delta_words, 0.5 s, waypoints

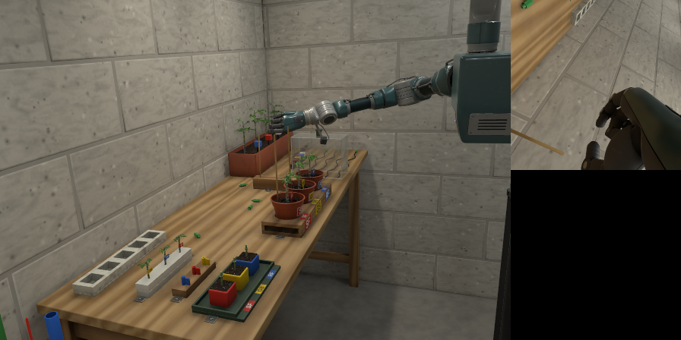R 40 301 1610, -83 22 51, -53 -3 -85, 11, tips 17 29 107, 18 65 108, 7 44 74, -10 40 65, -21 39 59. Base. Camera 549, -2 27 96, 100 6 0

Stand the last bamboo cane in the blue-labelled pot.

R left 35 down 80 away 35 tipaway 1 close 1t500500501i501499499m500500500r500500500l500501500 B500500500
